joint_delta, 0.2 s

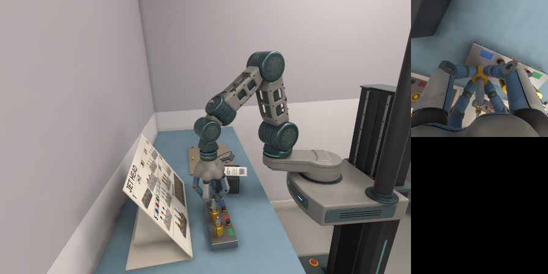R joints 17 -40 8 127 0 45 -49, 498 72 72, 1 0 -100, 30 95 0, 24, tips 0 -22 157, 23 0 157, 0 21 157, -20 0 157. Torso joints 593. Base. Camera 521 764 568, -2 -94 -35, -100 5 -6

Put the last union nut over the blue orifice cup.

R494511503503500494549485t500513494i478499488m503478488r521499488 B500500500
